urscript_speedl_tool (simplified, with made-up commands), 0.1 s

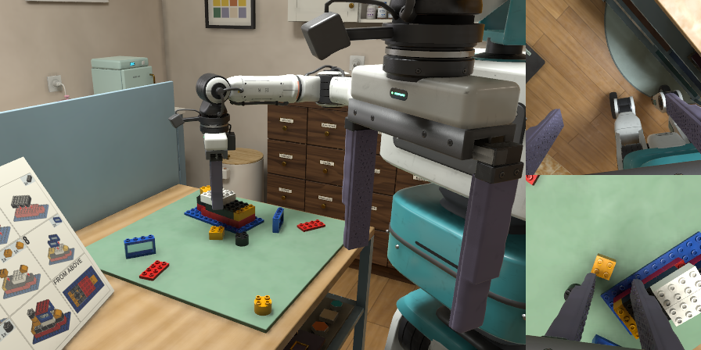R -107 417 1025, 0 100 0, -15 0 99, 44. L 122 209 359, 0 100 0, -42 0 91, 128. Base. Camera 1354, 0 33 94, 100 0 0

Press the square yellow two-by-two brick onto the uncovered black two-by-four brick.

right: speedl(in_tool([0.008, -0.049, 0.094, -0.02, 0.00, 0.59]), a=5)
right: rq_move(167)
left: speedl(in_tool([0.000, 0.000, 0.000, 0.00, 0.00, 0.00]), a=5)
left: rq_move(0)
set_base([0.000, 0.000, 0.00])
